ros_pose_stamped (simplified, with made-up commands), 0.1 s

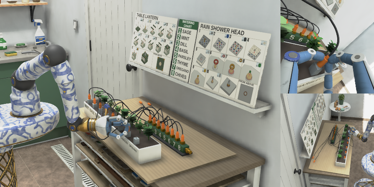R 380 -468 982, 74 -68 1, -67 -72 18, 6, tips 0 -15 133, 5 7 131, -6 7 131. Base. Camera -369 -1752 1623, 50 81 -31, 85 -53 0
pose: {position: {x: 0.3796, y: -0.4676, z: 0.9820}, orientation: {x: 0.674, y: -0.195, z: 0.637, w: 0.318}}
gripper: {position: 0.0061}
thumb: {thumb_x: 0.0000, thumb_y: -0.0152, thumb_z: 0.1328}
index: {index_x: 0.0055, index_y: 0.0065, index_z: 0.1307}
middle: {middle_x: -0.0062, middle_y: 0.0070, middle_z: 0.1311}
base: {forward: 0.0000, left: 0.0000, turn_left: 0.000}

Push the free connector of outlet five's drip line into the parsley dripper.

pose: {position: {x: 0.3791, y: -0.4675, z: 0.9823}, orientation: {x: 0.675, y: -0.195, z: 0.637, w: 0.318}}
gripper: {position: 0.0265}
thumb: {thumb_x: 0.0000, thumb_y: -0.0229, thumb_z: 0.1322}
index: {index_x: 0.0196, index_y: 0.0110, index_z: 0.1325}
middle: {middle_x: -0.0193, middle_y: 0.0115, middle_z: 0.1324}
base: {forward: 0.0001, left: 0.0002, turn_left: 0.000}
